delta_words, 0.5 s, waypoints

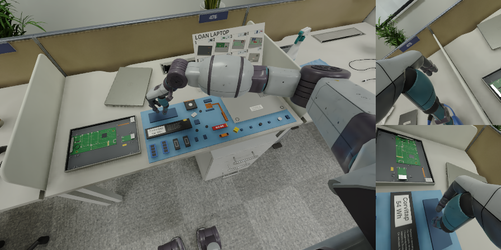R -136 614 470, 5 99 -9, -93 8 35, 5, tips 21 40 154, 24 77 155, 9 54 93. L -706 407 270, 0 100 0, 29 0 -96, 119, tips 21 13 152, 30 -130 154, 6 -130 154. Base. Head -17 58. Camera 1430, 0 85 53, 100 0 0

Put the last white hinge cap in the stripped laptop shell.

R right 82 up 5 away 17 tipnear 1 ccw 33 tipleft 3 open 1t500500500i500500500m500500500 L right 0 tipaway 0
